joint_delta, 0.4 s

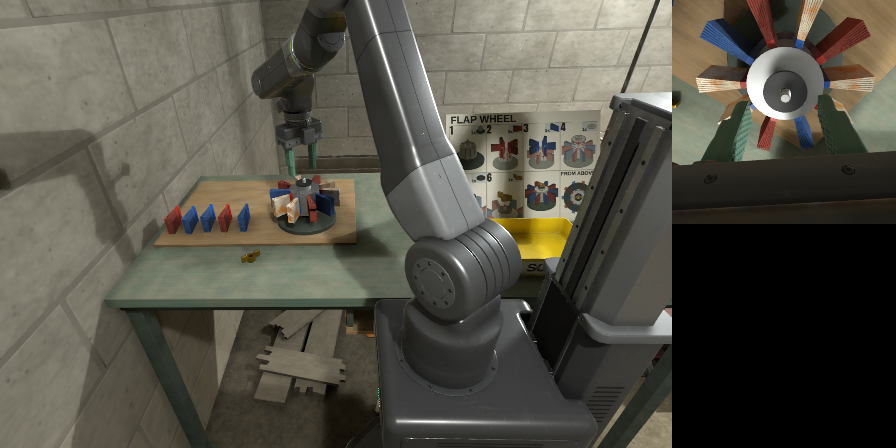R joints 53 41 73 0 66 -4, 343 -482 169, 0 0 -100, -75 -66 0, 56. Torso joints 466. Base. Camera 214 399 558, 4 -84 -54, -100 -3 -3

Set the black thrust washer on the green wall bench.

R500506505498489501500 B500500500
